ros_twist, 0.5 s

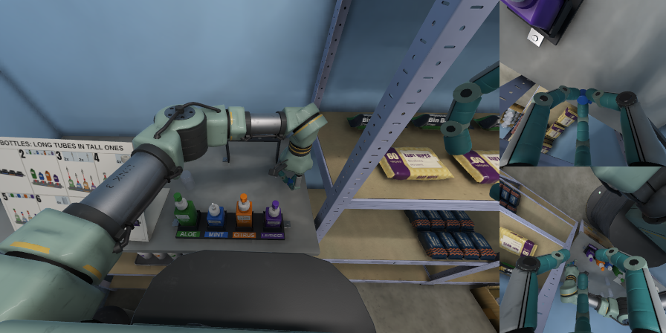R 228 -221 1314, 0 0 -100, -8 100 0, 45, tips 0 -31 147, 26 15 146, -26 15 146. L 493 -119 920, 1 0 -100, 35 94 0, 11, tips 0 14 143, 12 -6 144, -12 -6 144. Base. Camera 103 0 1446, 65 3 -76, 4 -100 0

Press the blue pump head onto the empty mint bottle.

right_twist: {linear: {x: 0.000, y: 0.000, z: 0.000}, angular: {x: 0.00, y: 0.00, z: 0.00}}
right_gripper: {position: 0.045}
right_thumb: {thumb_x: 0.000, thumb_y: 0.000, thumb_z: 0.000}
right_index: {index_x: 0.000, index_y: 0.000, index_z: 0.000}
right_middle: {middle_x: 0.000, middle_y: 0.000, middle_z: 0.000}
left_twist: {linear: {x: -0.016, y: 0.125, z: 0.090}, angular: {x: 0.01, y: -0.01, z: -1.59}}
left_gripper: {position: 0.014}
left_thumb: {thumb_x: 0.000, thumb_y: 0.000, thumb_z: 0.000}
left_index: {index_x: 0.000, index_y: 0.000, index_z: 0.000}
left_middle: {middle_x: 0.000, middle_y: 0.000, middle_z: 0.000}
cmd_vel: {linear: {x: 0.000, y: 0.000}, angular: {z: 0.000}}
